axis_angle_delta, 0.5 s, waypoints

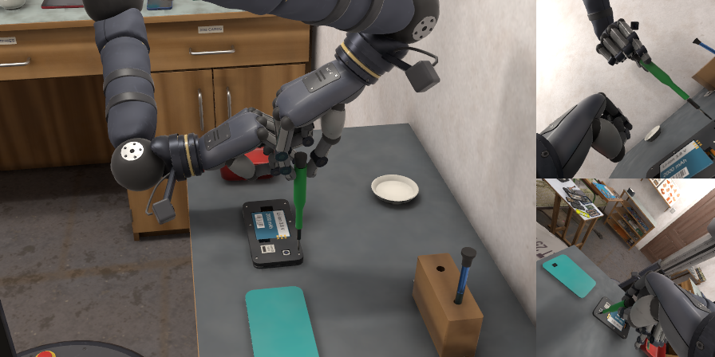R 500 -149 1023, -7 6 -100, -95 -31 5, 1, tips 14 38 124, 15 62 125, 7 45 62, -10 43 56, -21 40 52. L 490 -36 961, 83 26 -49, -51 2 -86, 0, tips 21 -44 81, 17 -48 124, 6 -44 74, -10 -40 66, -23 -38 60. Base. Camera 509 -868 1489, -6 83 -56, 100 7 -1

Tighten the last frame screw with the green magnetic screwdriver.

right position: 0.1 -0.1 -0.3; rotation: -0.64 -0.57 -0.52 0.3; gripper: 0.0; thumb: 0.3 1.8 -0.7; index: 0.3 -2.0 -0.7; middle: 0.0 0.0 0.1; ring: -0.1 -0.1 0.0; little: 0.1 0.0 0.0
left position: 0.0 0.0 0.0; thumb: 0.0 0.0 0.0; index: 0.0 0.0 0.1; middle: 0.0 0.0 0.1; ring: 0.0 0.0 0.0; little: 0.0 0.0 0.0
base: 0.0 0.0 0.0
